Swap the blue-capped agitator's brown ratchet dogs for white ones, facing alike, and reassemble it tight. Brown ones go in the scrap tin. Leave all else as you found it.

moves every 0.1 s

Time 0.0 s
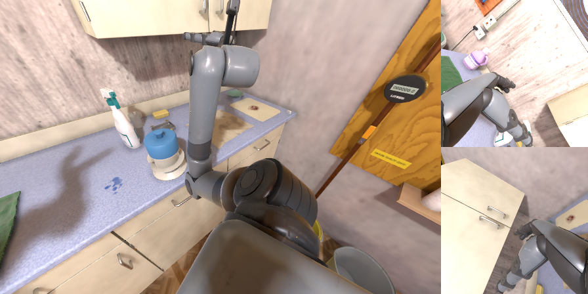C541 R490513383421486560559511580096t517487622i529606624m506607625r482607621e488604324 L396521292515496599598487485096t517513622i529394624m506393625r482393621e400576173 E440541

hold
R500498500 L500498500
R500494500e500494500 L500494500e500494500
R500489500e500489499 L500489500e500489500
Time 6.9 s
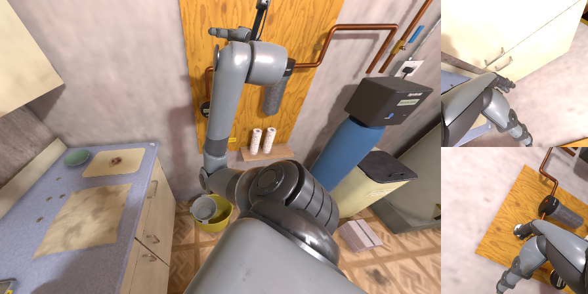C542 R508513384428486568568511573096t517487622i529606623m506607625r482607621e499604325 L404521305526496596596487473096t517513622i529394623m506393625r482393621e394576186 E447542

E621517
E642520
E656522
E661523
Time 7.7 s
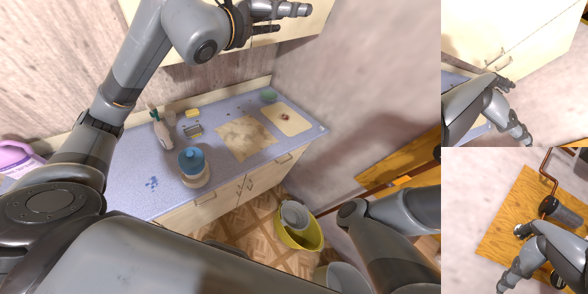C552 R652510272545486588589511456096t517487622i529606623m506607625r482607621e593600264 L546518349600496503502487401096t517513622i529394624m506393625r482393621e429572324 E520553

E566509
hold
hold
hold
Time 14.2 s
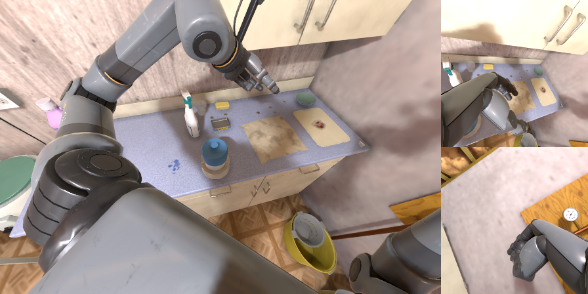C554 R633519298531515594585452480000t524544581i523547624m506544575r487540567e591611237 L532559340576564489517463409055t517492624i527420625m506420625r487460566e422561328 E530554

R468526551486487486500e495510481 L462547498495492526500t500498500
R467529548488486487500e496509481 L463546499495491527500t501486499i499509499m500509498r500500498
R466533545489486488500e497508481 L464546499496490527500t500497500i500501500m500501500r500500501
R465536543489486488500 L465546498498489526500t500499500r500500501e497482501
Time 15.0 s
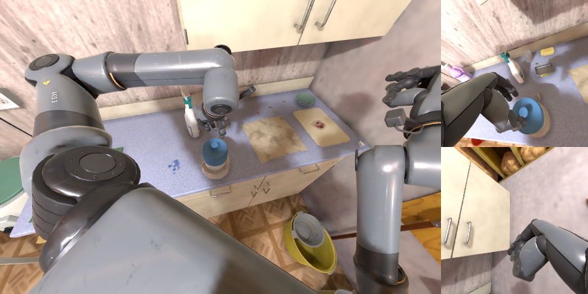C554 R600551333502539592560426530000t524544581i523547624m506544575r487540567e588617222 L498600339515599498565489425046t517485624i526422625m506422625r487460567e419547327 E530554

R460545524493485492500e499503484 L476532499501492517500e514498509
R460546521494485492500e497501483 L484522499501495512500e510499507
R458547516494485492500e497501483 L492512499
R457548512495485493500e499502485 L497504499500499502500
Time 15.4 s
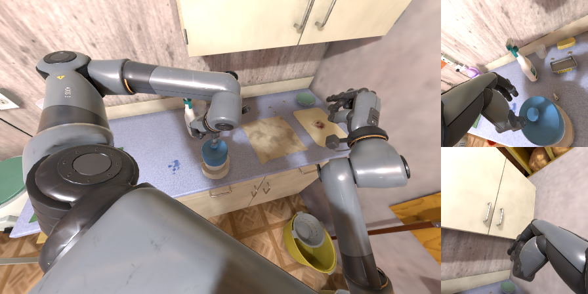C554 R581572341488548587542423548000t524544581i523547624m506544575r487540567e586619215 L492608339500600500571500429046t517485623i526422625m506422625r487460567e423547330 E530554

R457548508496485494500e499501485
R457549505496485495500e498501485
R458549501496486496500e498501486
R457549497497486496500
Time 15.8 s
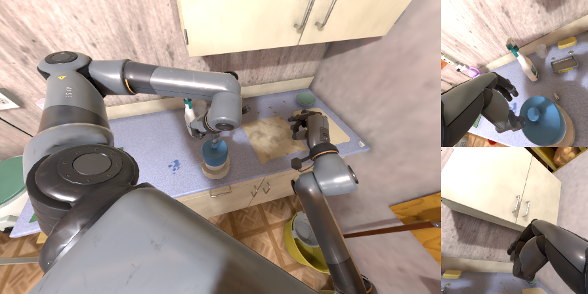C554 R562593342474554580525424560000t524544581i523547624m506544575r487540567e585620209 L492609339500600500571500429046t517485623i526422625m506422625r487460567e423547330 E530554

R456548493498485497500
R456547489498485498500 L500499499
R457546485498486498500
R457545482498486499500
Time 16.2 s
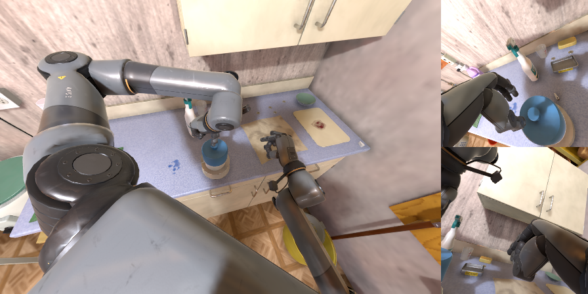C554 R542614337460558571509425565000t524544581i523547624m506544575r487540567e581621203 L492608339500600500571500429046t517485623i526422625m506422625r487460567e423547330 E530554

R457544479499486500500
R458543476499486500500
R460540474500487501500 L500500500
R465535475500489501500
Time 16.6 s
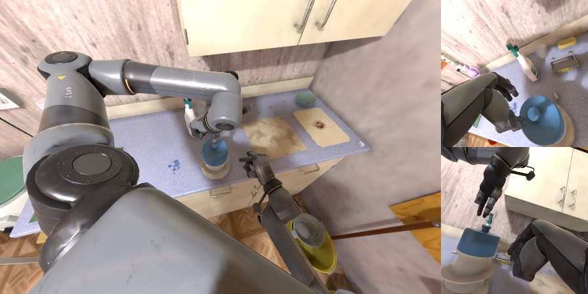C554 R525630327448558563497425566000t524544581i523547624m506544575r487540567e577622197 L492608339500600500571500429046t517485623i526422625m506422625r487460567e423547330 E530554

R473527480500491501500
R481518487500494501500
R491509494
R498502498500499500500
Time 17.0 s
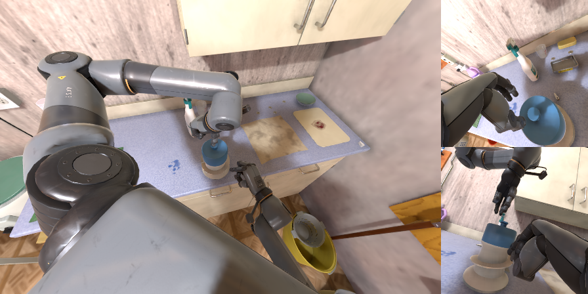C554 R516639321442557558492425566000t524544581i523547624m506544575r487540567e575622195 L492608339500600500571500429046t517485623i526422625m506422625r487460567e423547330 E530554

hold
hold
hold
R494505506 L509506501e509502506
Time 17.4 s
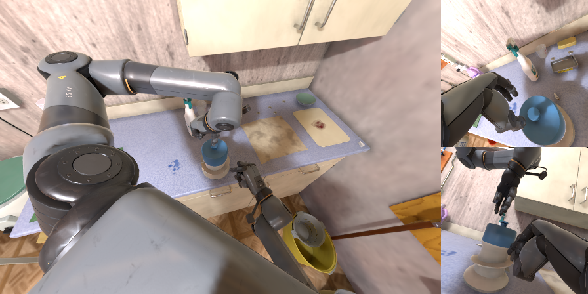C554 R516639321442557558492425565000t524544581i523547624m506544575r487540567e575622195 L492609339500600500571500430046t517485623i526422625m506422625r487460567e423547330 E530554

R489511511 L517512501e519504511
R487514514499500500500e486506514 L516516502e520502511
R487514514e485503514 L511518502e515500507
R489512510e486501511 L505518500e510497505
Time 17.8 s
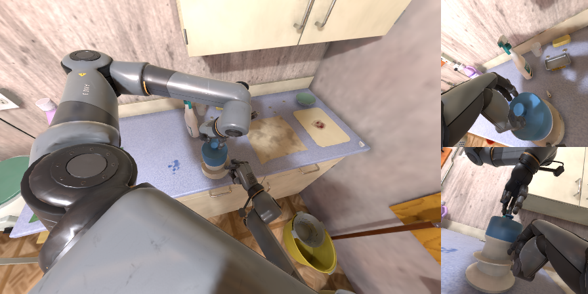C554 R510645326442557557492425566000t524544581i523547624m506544575r487540567e569624200 L498616339500600500571500429046t517485623i526422625m506422625r487460567e431548334 E530554

R493511505e491503506 L500517499e506498503
R497508502e494501503 L499509499e503498501
R500508500e496501501 L500503499
R501508500e496501501
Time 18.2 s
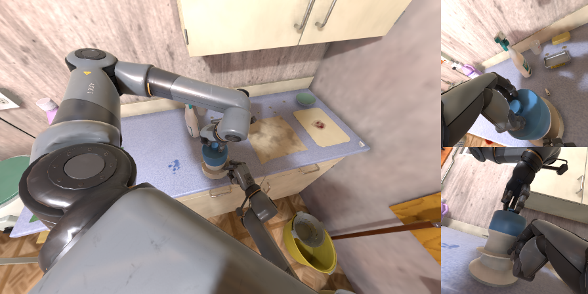C554 R509648327442557558491425566000t524544581i523547624m506544575r487540567e567625202 L498620339500600500571500429046t517485623i526422625m506422625r487460567e433548335 E530554

R500508500
hold
R500503500
hold
hold
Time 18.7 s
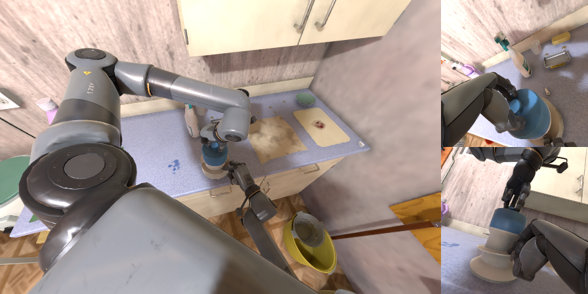C554 R509650328442557558492425566000t524544581i524548624m506544575r487540567e566625203 L498619339500600500571500429046t517485623i526422625m506422625r487460567e433548335 E530554

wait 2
Ri500497499 L500501501
L500503501
L500504500
L500504500
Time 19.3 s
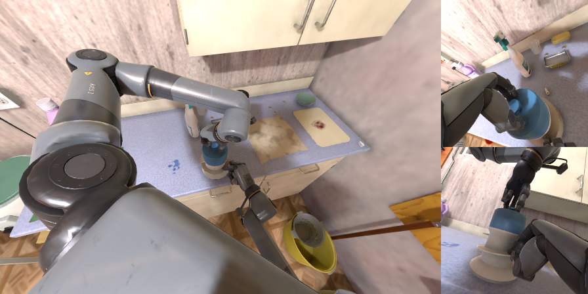C554 R509650328442557558492425566000t524544581i524548624m506544575r487540567e566625203 L498620339500600500571500429046t517485623i526422625m506422625r487460567e433548335 E530554

R500500500500500500500i500496499 L500500500
hold
hold
hold
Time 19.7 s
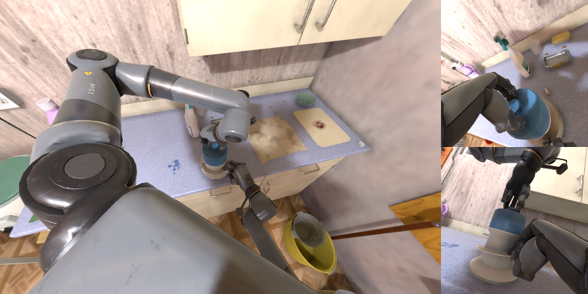C554 R509649327441557558492425566000t524544581i523547624m506544575r487540567e566625202 L498620339500600500571500429046t517485623i526422625m506422625r487460567e433548335 E530554

R500501500i500496499
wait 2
Ri500497499 L500499501
L500498501
L500498500
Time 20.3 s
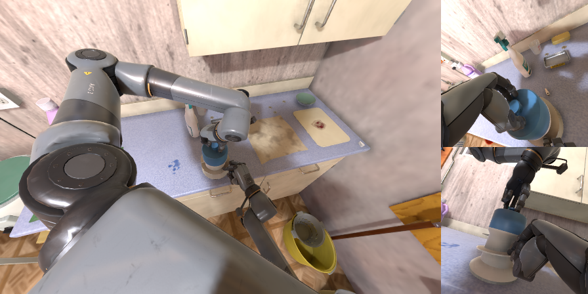C554 R509649328441557558492425566000t524543581i523547624m506544575r487540567e566625203 L498620339500600500571500429046t517485623i526422625m506422625r487460567e433548335 E530554

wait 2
Lt500498500i500502500m500502500
Lt500494500i500505500m500505500
Lm500505500
Li500505500m500505500
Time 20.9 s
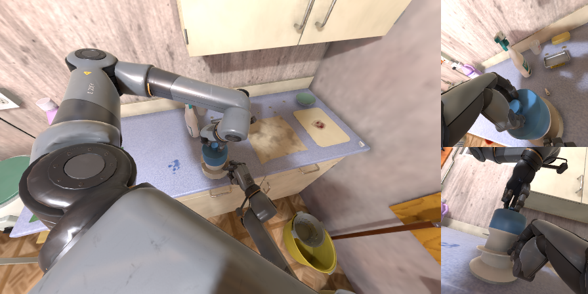C554 R509649328441557558492425566000t524543581i523547624m506544575r487540567e566625203 L498620339500600500571500429038t517481624i526426625m506426625r487460567e433548335 E530554

Lt500496500i500505500m500505500
Lt500496500i500505500m500505500
Lt500496500i500505500m500505500
Lt500496500i500505500m500505500
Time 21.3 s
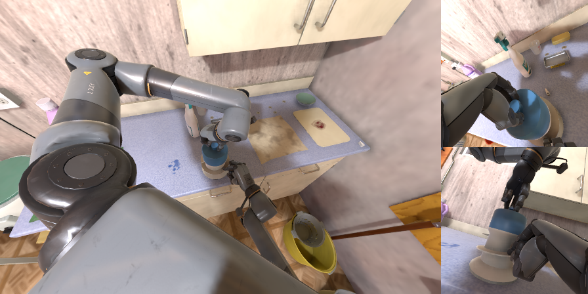C554 R509649328441557558492425566000t524543581i523547624m506544575r487540567e566625203 L498620339500600500571500429029t517477624i526431625m506431625r487460567e433548335 E530554

Lt500496500i500505500m500505500
Lt500499500i500505500m500505500
Lt500501500i500505500m500505500
Li500501500m500505500
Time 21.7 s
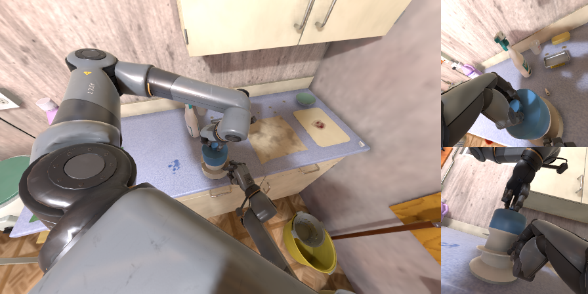C554 R509649328441557558492425566000t524544581i523547624m506544575r487540567e566625203 L498620339500600500571500429022t517476624i525437625m506438625r487460567e433548335 E530554

Lt500499500i500501500m500501500
L500500500t501488497i500505498m500504498r500500499
Lt502477493i499511496m500509495r500500497
Lt503468489i499516494m500514493
Lt503470489r500500497
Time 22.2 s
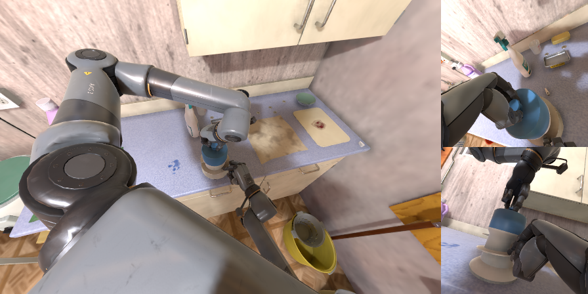C554 R509649328441557558492425566000t524544581i523547624m506544575r487540567e566625202 L498620339500600500571500429016t517472623i525439624m506440624r487460565e433548335 E530554

R500503499 Li499515495m500513494r500500497
R501504499 Lr500500497
R501506499 L500497500r500500497
R501507499 L500495500r500500497
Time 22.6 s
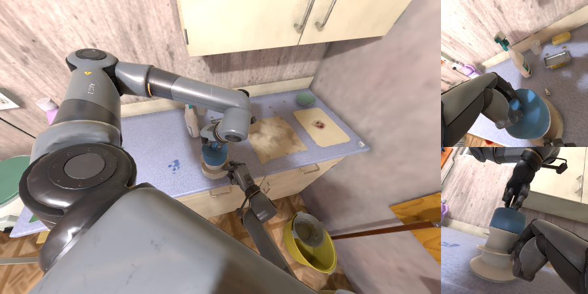C554 R509650327441556558492425565000t524544581i524549624m506544575r487540567e565625203 L498619339500600500571500429015t516471623i525439624m506440624r487460561e433548335 E530554

R501508499 L499495501
R502510499i499494498 L500497501i499516494r500499497
Ri499493497 L500497501
Ri499491496 L500497501
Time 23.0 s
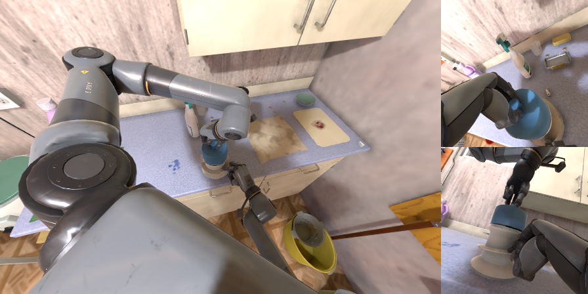C554 R510651327441556558492424565000t524544580i524552625m506544575r487540567e565625203 L498618340500600500571500429014t516470623i525439624m506440624r487459558e432547335 E530554

Ri499491497 L500497502t504473490r500499499
Ri499487495 L500497502
R501508501i499486494
Ri499487495
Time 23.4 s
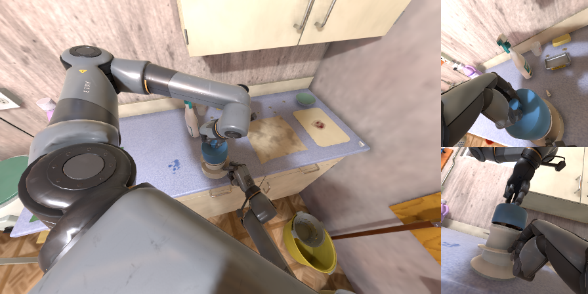C554 R510650327441556558492424565000t524544580i524552625m506544575r487540567e565625203 L498617340500600500571500429014t516470623i525439624m506440624r487458557e432546335 E530554

Ri499490496
Ri499489496 L500500501
hold
Ri499488495
Ri499485494
L500500502
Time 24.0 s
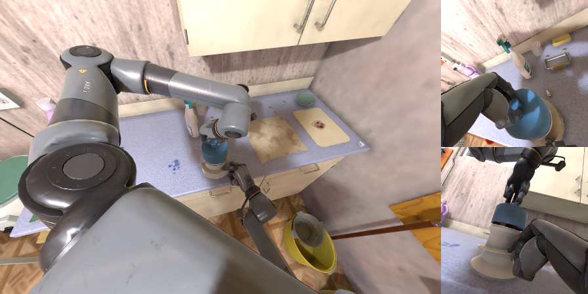C554 R510650327441556558492424565000t524544580i524551625m506544575r487540567e565625203 L498616340500600500571500429014t516470623i525439624m506440624r487458557e432546335 E530554

L500500502
Ri499484493
Ri499484493
Ri499483492
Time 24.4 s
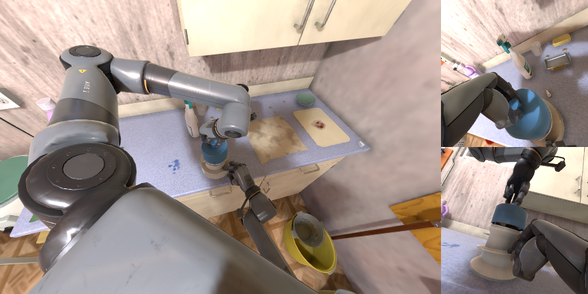C554 R509650327441556558492424565000t524544580i524550625m506544575r487540567e565625203 L498616340500600500571500429014t516470623i525439624m506440624r487458557e432546335 E530554

hold
Ri499483492
hold
Ri499483492
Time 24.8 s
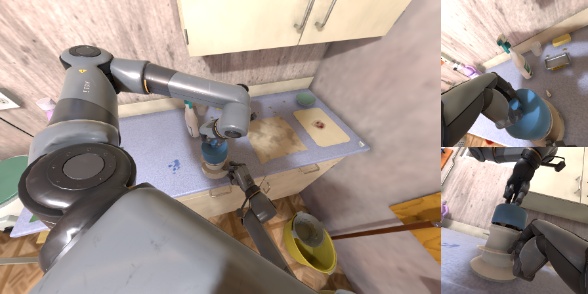C554 R509650327441555558492424565000t524544580i524549624m506544575r487540567e565625203 L498616340500600500571500429014t516470623i525439624m506440624r487458557e432546335 E530554

Ri499482492
hold
Ri499482491
Ri499483492
